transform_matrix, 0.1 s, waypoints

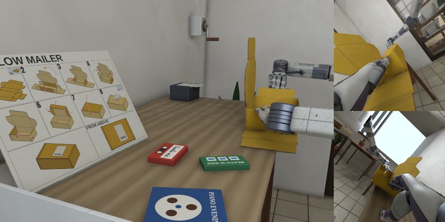R 553 -295 841, -1 58 -82, -2 82 58, 69, tips 15 4 124, 21 89 126, 4 86 125, -12 90 122, -27 92 108. L 536 148 783, 12 -53 -84, -17 82 -54, 30, tips 55 -103 75, 28 -143 98, 4 -153 102, -19 -146 96, -40 -123 85. Base. Camera 483 1092 1079, 40 -89 -24, -91 -41 0
right matrix: -1.000 -0.025 -0.012 0.553 -0.027 0.816 0.577 -0.295 -0.005 0.578 -0.816 0.841; gripper: 0.069; thumb: 0.015 0.004 0.124; index: 0.021 0.089 0.126; middle: 0.004 0.086 0.125; ring: -0.012 0.090 0.122; little: -0.027 0.092 0.108
left matrix: -0.978 -0.171 0.122 0.536 -0.210 0.821 -0.531 0.148 -0.009 -0.544 -0.839 0.783; gripper: 0.030; thumb: 0.055 -0.103 0.075; index: 0.028 -0.143 0.098; middle: 0.004 -0.153 0.102; ring: -0.019 -0.146 0.096; little: -0.040 -0.123 0.085
base: 0.000 0.000 0.000

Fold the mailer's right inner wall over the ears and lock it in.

right matrix: -0.999 -0.028 -0.023 0.552 -0.036 0.769 0.639 -0.235 0.000 0.639 -0.769 0.874; gripper: 0.072; middle: 0.004 0.091 0.125; little: -0.027 0.092 0.109
left matrix: -0.979 -0.178 0.099 0.535 -0.204 0.839 -0.505 0.149 0.007 -0.515 -0.857 0.772; gripper: 0.026; thumb: 0.058 -0.103 0.074; index: 0.032 -0.138 0.103; ring: -0.021 -0.141 0.102
